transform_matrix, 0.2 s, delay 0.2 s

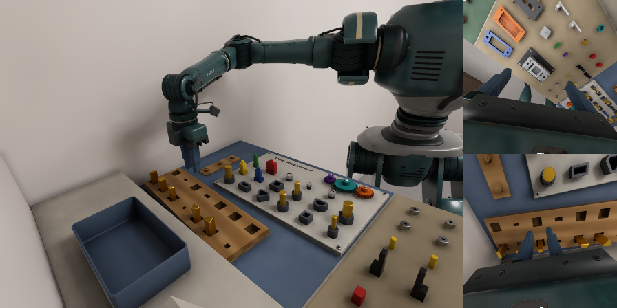R 318 -603 94, -1 1 -100, 46 89 1, 25. L 523 98 270, 0 0 -100, 0 -100 0, 110. Base. Camera 853 -295 420, -84 -31 -44, -30 95 -8
right matrix: -0.887 0.462 -0.006 0.318 0.462 0.887 0.009 -0.603 0.009 0.005 -1.000 0.094; gripper: 0.025
left matrix: 1.000 0.000 0.002 0.523 0.000 -1.000 0.000 0.098 0.002 0.000 -1.000 0.270; gripper: 0.110
base: 0.000 0.000 0.000

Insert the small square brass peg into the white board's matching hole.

right matrix: -0.907 0.422 -0.003 0.369 0.422 0.907 0.001 -0.645 0.003 0.000 -1.000 0.089
left matrix: 1.000 0.000 0.001 0.523 0.000 -1.000 0.000 0.098 0.001 0.000 -1.000 0.271
